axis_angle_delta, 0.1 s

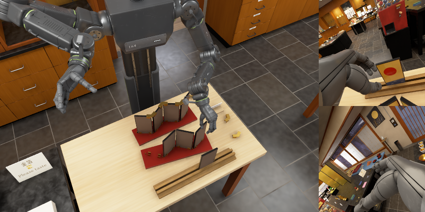R 528 -298 1468, 96 27 -12, 26 -96 -6, 81, tips 13 -10 103, 18 89 104, 3 90 105, -11 90 102, -24 88 86. L 498 158 1012, 28 -21 -94, -88 -46 -16, 24, tips 12 -21 105, 20 -58 106, 6 -57 106, -9 -34 55, -18 -33 50. Base. Camera 1019 -194 2011, -58 15 -80, 30 95 -4

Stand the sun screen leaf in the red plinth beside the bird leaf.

right position: 0.1 0.0 0.0; rotation: 0.56 0.81 0.17 0.1
left position: 6.1 -0.8 -0.3; rotation: 0.08 -0.33 -0.94 10.0; gripper: 2.4; thumb: 0.0 0.0 0.0; index: 0.0 0.0 0.0; middle: 0.0 0.0 0.0; ring: 0.0 0.0 -0.1; little: 0.0 0.0 0.0
base: 0.0 0.0 0.0
